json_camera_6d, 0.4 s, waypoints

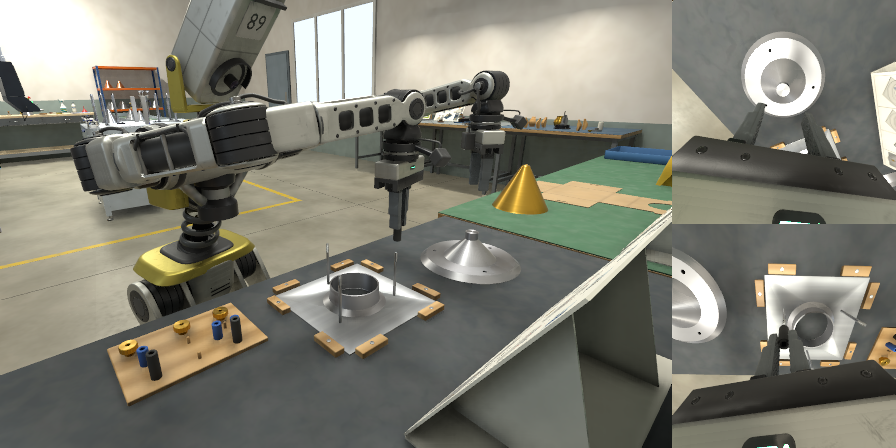R 120 -6 715, 1 94 34, -59 28 -76, 14. L 330 -96 854, 1 94 33, -1 33 -94, 53. Base. Camera 1224, -1 -94 -34
{"right": {"position": [0.120, -0.006, 0.715], "rotation": [0.811, 0.186, -0.555, -0.585, 0.281, -0.760], "gripper": 0.014}, "left": {"position": [0.330, -0.096, 0.854], "rotation": [1.000, -0.010, -0.016, -0.011, 0.335, -0.942], "gripper": 0.053}, "base": [0.000, 0.000, 0.000]}

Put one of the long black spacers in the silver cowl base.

{"right": {"position": [0.120, 0.051, 0.735], "rotation": [0.811, 0.186, -0.554, -0.584, 0.282, -0.761], "gripper": 0.000}, "left": {"position": [0.330, -0.096, 0.854], "rotation": [1.000, -0.010, -0.016, -0.011, 0.335, -0.942], "gripper": 0.053}, "base": [0.000, 0.000, 0.000]}
